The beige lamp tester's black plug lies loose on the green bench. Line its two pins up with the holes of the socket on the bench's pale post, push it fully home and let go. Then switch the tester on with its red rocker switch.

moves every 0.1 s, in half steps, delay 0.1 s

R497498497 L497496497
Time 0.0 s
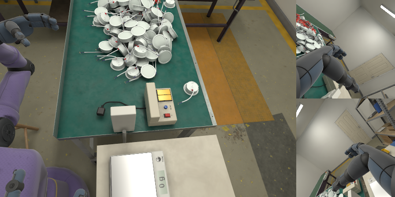C561 R469580252529507595596502470082t517489604i526592607m507592607e469609162 L436593350590497457457489410082t517511604i526408607m507408607e381664371

L500504496502502501500
L504514495507504503500
L509528495514506508500
L513544494521508513500
L516552491526512515500
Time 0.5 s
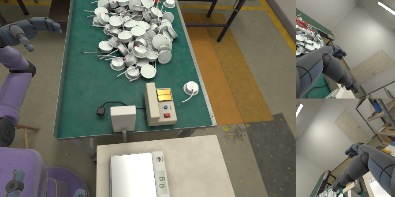C561 R469580252529507595595502470082t517489604i526592607m507592607e469609162 L438600349588506453453496412082t517511604i526408607m507408607e381669370

L516552491527514517500
L516550491527514517500
L516546491529514518500
L516544491529514518500
L514542493529516518500
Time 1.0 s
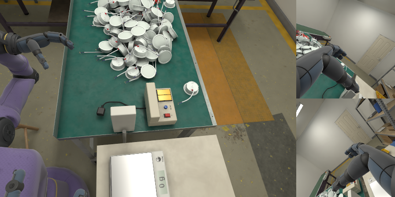C561 R469580252529507595595502470082t517489604i526592607m507592607e469609162 L443615347578533447441510420082t517511604i526408607m507408607e381676368

L514540493530516516500
L514538493528514516500
L514538491527514517500
L514538491529514518500
L512538492530514516500
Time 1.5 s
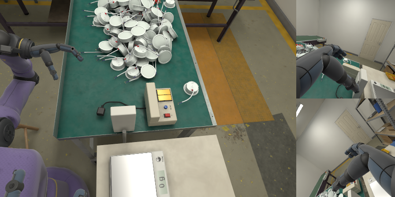C561 R469580252529507595595502470082t517489604i526592607m507592607e469609162 L447628346563559450428519433082t517511604i526408607m507408607e381678367

L512536492530514516500
L514536491529514518500
L514536491529514518500i500501500m500501500
L513538490528514516500
L513536490528514516500t500499500
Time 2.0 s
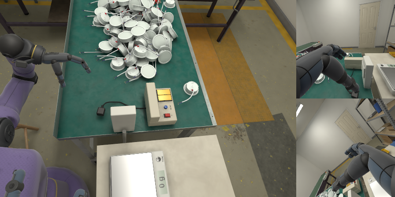C561 R469580252529507595595502470082t517489604i526592607m507592607e469609162 L451641344544582463416523452082t517511604i526409607m507409607e380677367

L514538491529514518500t500497501i500502500m500501500
L514538493529514518500t500491502i500506501m500503500
L512538492528514516500t500499500i500502500m500502500
L513540490528514516500t500499500i500502500m500502500
L513542490530514516500t500502500
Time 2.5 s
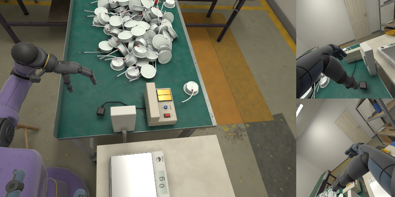C561 R469580252529507595595502470082t517489604i526592607m507592607e469609162 L454653343525595483407520470079t517507605i526412607m507412607e379674368

L513542490530514516500i500501500m500501500
L514544491528514516500
L514546491528514516500t500498500e496470505
L514548491529514518500t500495501i500502500m500501500e499468508
L514550491529514518500t500486503i500509501m500505501e505470509
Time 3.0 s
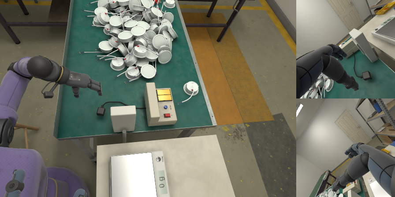C561 R469580252529507595595502470082t517489604i526592607m507592607e469609162 L458666341509599508401510487075t517504606i526413607m507413607e378668370

L514556491530514516500t500494501i500504500m500502500e506472507
L516562491528514516500t500484501i500512500m500506500
L514564493523512513500t500501500i500502500m500500499
R499498497 L512564496516508509500t500488500i500512500m500506500
L510550497509504504500t500510498i500497500m500497500
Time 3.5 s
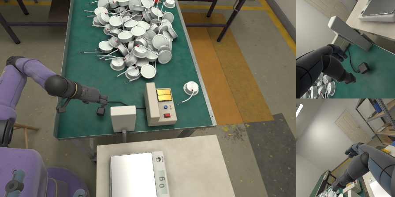C561 R469580252529507595595502470082t517489604i526592607m507592607e469609162 L462683341499596527400499498058t517494608i526420607m507420607e380662371

L505534498
L501516498
hold
hold
hold
hold
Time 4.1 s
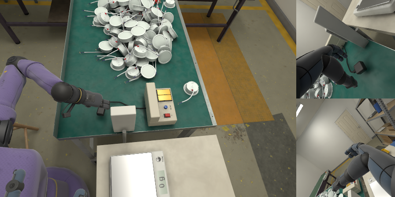C561 R469580252529507595595502470082t517489604i526592607m507592607e469609162 L462688341499596529400499499069t517502606i526417607m507417607e380663371

hold
L497494497
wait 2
L498496499
hold
Lt500498500i500502500m500502500
L499506497t500492501i500505500
L500520496t500497500i500502500
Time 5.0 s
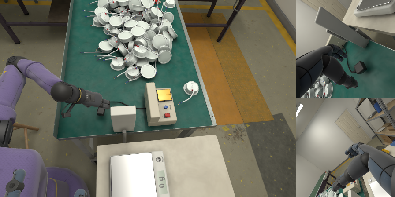C561 R469580252529507595595502470082t517489604i526592607m507592607e469609162 L462688341499596529400499499068t517501606i526418607m507418607e380663371

L500534494t500492501i500506500m500502500
L502544494498502499500t500500499i500503499m500503499
L503542499t500493500i500506500m500503500
L500536504t500501499i500503500m500503500
L499526504t500496500i500505500m500503500
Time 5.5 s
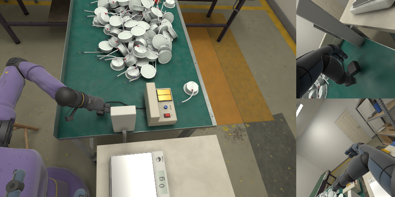C561 R469580252529507595595502470082t517489604i526592607m507592607e469609162 L463698340499596528400499500055t517494606i526423607m507423607e378666370

L497518501t500488499i500511498m500506499
L497512501t500498500i500502500m500501500
L499506502t500503500i500498500
hold
L498498499m500498500
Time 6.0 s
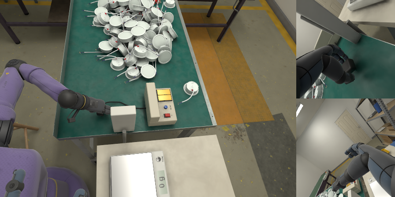C561 R469580252529507595595502470082t517489604i526592607m507592607e469609162 L463703341499596528400499500049t517491606i526427607m507427607e377667370

Lt500497500i500505500m500505500
Li500505500m500505500
Li500505500m500505500
Lt500496500i500505500m500505500
Li500505500m500505500
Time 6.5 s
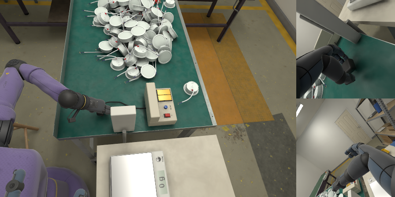C561 R469580252529507595595502470082t517489604i526592607m507592607e469609162 L463703341499596528400499500044t517490606i526431607m507431607e377667369

Lt500496500i500505500m500505500
Lt500496500i500505500m500500499
Lt500496500i500505500m500499500
Lt499500500i500505500
hold
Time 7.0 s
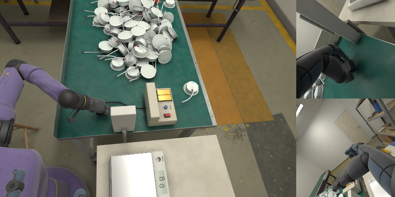C561 R469580252529507595595502470082t517489604i526592607m507592607e469609162 L463703341499596528400499500035t517486606i526435607m507435607e377667369

hold
Li500506500
hold
Lt500494499i500504499m500502499
Lt502479496i500513496m500507498
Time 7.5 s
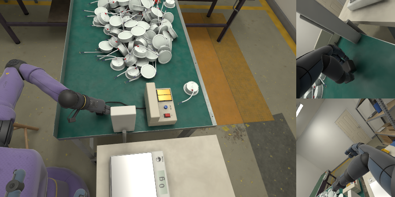C561 R469580252529507595595502470082t517489604i526592607m507592607e469609162 L463703341499596528400499500035t517487606i526436607m507436607e377667369

Lt503467489i500522491m500512496
Lt503464487i500525490m500514496
Lt502465486i500526489m500516495
Lt502466487
hold
hold
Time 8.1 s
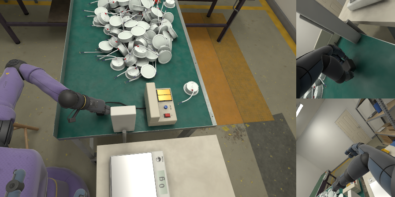C561 R469580252529507595595502470082t517489604i526592607m507592607e469609162 L463703341499596528400499500030t518482606i526437606m507437606e376667369

L500484500
L504474501496498500500
L507466505483498500500
L509462506473498498500
L510462506467498497500
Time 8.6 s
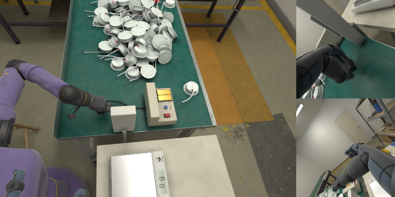C561 R469580252529507595595502470082t517489604i526592607m507592607e469609162 L466696342499599513400500498030t518483606i526437606m507437606e376668369

L510464506464498498500
L510468508464496498500t500466487e500500500
L512470509465496497500
L512472507465498497500
L514474508465498497500
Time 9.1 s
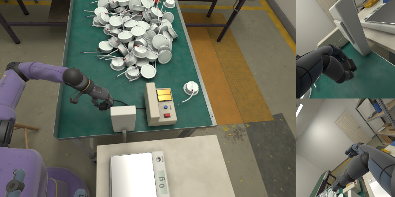C561 R469580252529507595595502470082t517489604i526592607m507592607e469609162 L469689344501598482400500496030t518483606i526437606m507437606e376670369

L514478508464498498500
L516480509462498498500
L518482509464498498500
L518482509465498497500
L519484507465498497500
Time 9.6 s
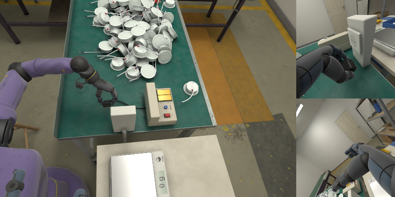C561 R469580252529507595595502470082t517489604i526592607m507592607e469609162 L474684346503585447400500493030t518483606i526437606m507437606e378670369

L520484508463498496500
L520486508462498498500
L520490508464498498500
L524490510465496497500t499465487
L524490510465496497500e526510500
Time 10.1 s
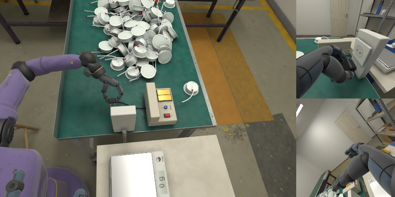C561 R469580252529507595595502470082t517489604i526592607m507592607e469609162 L481681348506564424400499491030t518483606i526437606m507437606e382669370

L527490509465498497500e535530494
L528490505465498497500e541544489
L529490497467498497500e539542488
L526490489471498497500e535534488
L520492482483498500500e523522492
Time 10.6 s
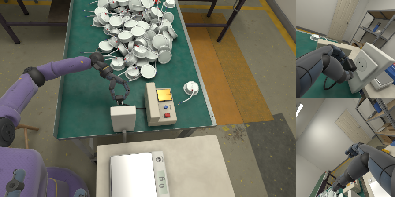C561 R469580252529507595595502470082t517489604i526592607m507592607e469609162 L489679348509537408401497489030t518483606i526437606m507437606e391678367

L512492477
L503494482
L499496493501500498500t498465487
hold
hold
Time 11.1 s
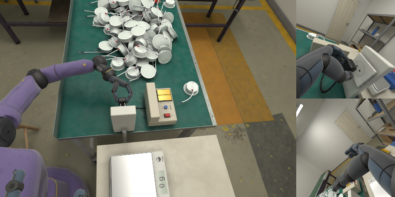C561 R469580252529507595595502470082t517489604i526592607m507592607e469609162 L490678345509535407401496489030t517483606i526437606m507437606e392679367

hold
L498498495
L499498491500502500500
L500500489497506501500
L501500487497506501500
L501500487499506502500
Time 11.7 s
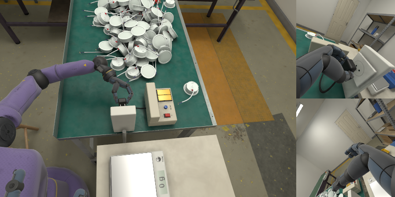C561 R469580252529507595595502470082t517489604i526592607m507592607e469609162 L491679343506534406400495492030t517483606i526437606m507437606e394680367

L501498487499506502500
L501498487
L499498487
L499496487
L499496487
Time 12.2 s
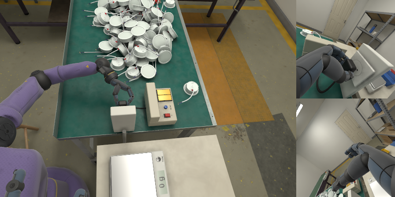C561 R469580252529507595595502470082t517489604i526592607m507592607e469609162 L491679341503534406400494495030t517483606i526437606m507437606e395680366

L499496487
L497496486
L498496484
L499496482
L499494480
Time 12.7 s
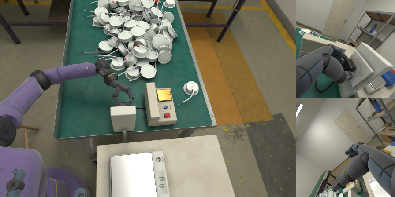C561 R469580252529507595596502470082t517489604i526592607m507592607e469609162 L492680339503534406400494494030t517483606i526437606m507437606e395680366

L499494480
L499496480
L498496478
L499496476
L500496474
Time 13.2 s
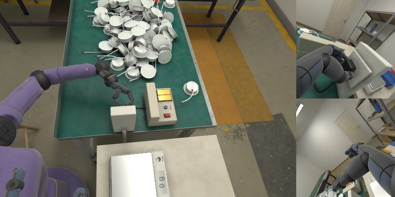C561 R469580253529507595595502470082t517489604i526592607m507592607e469609162 L492679337504534406400494494030t517483606i526438606m507437606e395680366

L499496471t504465486m500514496
L499496470
L499496471
L498494467
L499494465
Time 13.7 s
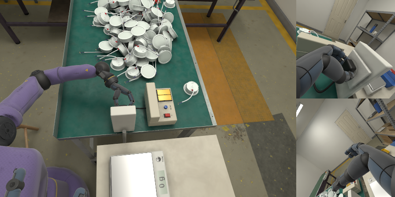C561 R469580253529507595595502470082t517489604i526592607m507592607e469609161 L492680336504534406400494493030t517484605i526438606m507438606e395680366

L496496494501502498500
L495494496
hold
hold
R496498499 L497494490
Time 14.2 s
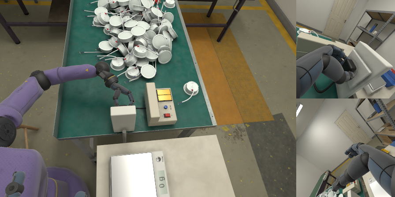C561 R469580252530507595595502470082t517489604i526592607m507592607e469609161 L492680336504535406400494494030t518484605i526438606m507438606e395680366

R497498497
L497494492498502499500
L496494494
L495494496t501479495i500514495m500508498
R497496497 Lt500498500i500501500m500501500
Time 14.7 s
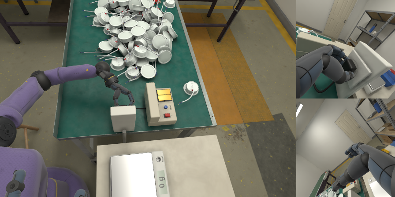C561 R469580252529507595595502470082t517489604i526592607m507592607e469609161 L492680336503534406400494494031t518484605i526437606m507437606e395681366

Lt500502500i500498500m500498500
Lt500504500i500497500m500496500
Lt500509500i500492500m500492500
Lt499507500i500491500m500491500
Lt499504500i500491500
Lt499500500i500493500m500498500
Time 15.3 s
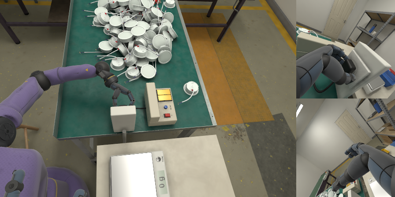C561 R469580252529507595596502470082t517489604i526592607m507592607e469609162 L492679336503534406400494494046t518492605i526430606m507430606e395681366

R499498497 L497498501
L496496509
L495494524t500499500i500499500
L492492542502500501500i500501500
L491478555502496505500t500505500i500496500m500496500
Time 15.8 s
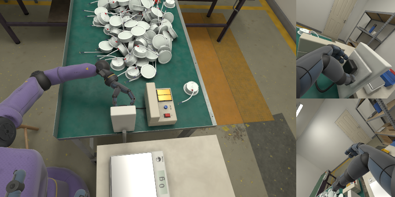C561 R469580252529507595595502470082t517489604i526592607m507592607e469609162 L492679340503534406400494495048t517491605i526427606m507427606e395680366

L491450559505490515500
L499432545507486525500t500510500i500491500m500491500
L520430519510482530500e541462506
L541442495510480530500t500508500i500493500m500493500e567486495
L556462477509480532500t500507500i500493500m500493500e579492486
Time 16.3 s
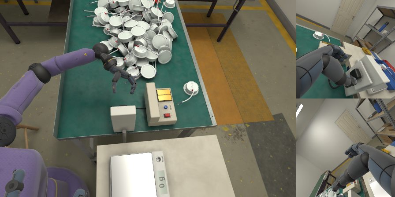C561 R469580252529507595595502470082t517489604i526592607m507592607e469609162 L494665351507540409405476482065t517500606i526419606m507419606e403670368

L565478468509480532500t500508499i500492500m500492500
L567484462510480530500t500507499i500493500m500493500
L566488460510480530500t500505499i500494500m500494500
L566492460510478530500
L568492458510478530500
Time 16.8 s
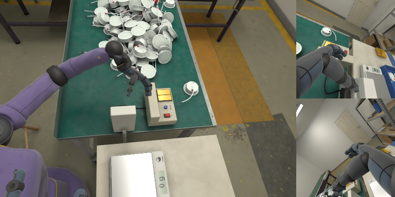C561 R469580252529507595595502470082t517489604i526592607m507592607e469609162 L512662343510550414421452463082t517510604i526409607m507409607e425665362

L568494458510480530500
L571498457509480532500
L574510454509480532500
L572526456509482527500
L555550464507484520500
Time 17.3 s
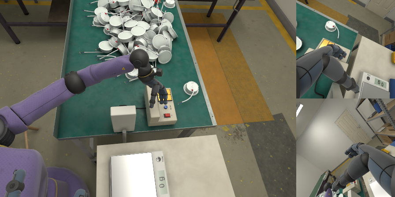C561 R469580252529507595595502470082t517489604i526592607m507592607e469609162 L532664332509560421447436445082t517511604i526408607m507408607e448654345

L533560477505490515500
L513548488
L502528494502498501500
L496512499
hold
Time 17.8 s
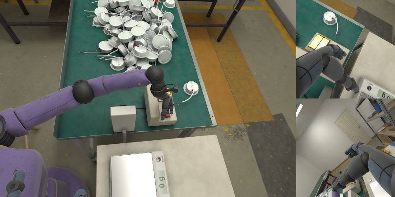C561 R469580252529507595595502470082t517489604i526592607m507592607e469609162 L539676328508564423456433440082t517511604i526408607m507408607e452656340

hold
hold
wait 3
L494496498
hold
hold
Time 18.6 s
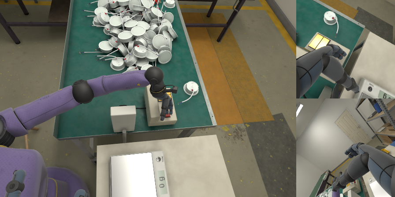C561 R469580252529507595595502470082t517489604i526592607m507592607e469609162 L539676328509564423456433440082t517511604i526408607m507408607e451656340

hold
L498498499
L498500499
L498502499
L496506500
L497506501
L497506501
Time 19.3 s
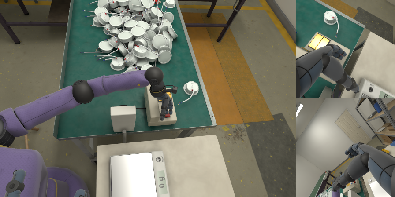C561 R469580252529507595595502470082t517489604i526592607m507592607e469609162 L539678329509564424456433440082t517511604i526408607m507408607e451657341

L497506501
L497508501
L496508499
L496508499
L498506499
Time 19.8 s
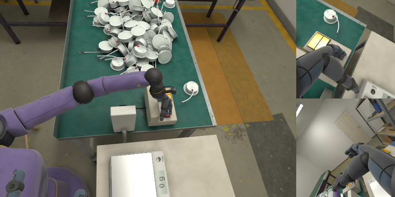C561 R469580252529507595595502470082t517489604i526592607m507592607e469609162 L539681329508564424456433440082t517511604i526408607m507408607e451658341

L498506499
L496508499
L496508499
L496508499
L497510497
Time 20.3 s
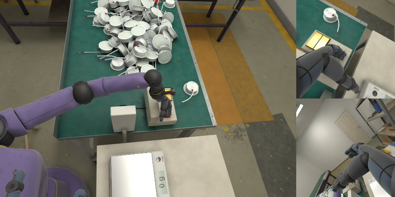C561 R469580252529507595596502470082t517489604i526592607m507592607e469609162 L539683330509564424456434440082t517511604i526409607m507409607e450660341

L497508497
L497496497
hold
hold
Lm500498500
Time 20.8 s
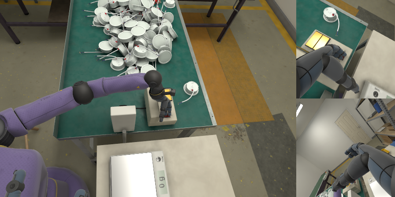C561 R469580252529507595595502470082t517489604i526592607m507592607e469609162 L539683330509564424456434439082t517511604i526409607m507409607e450660341

Lm500498499
hold
L496494499
L497478497
L497454497
L491426496m500500501
L483408495m500501500
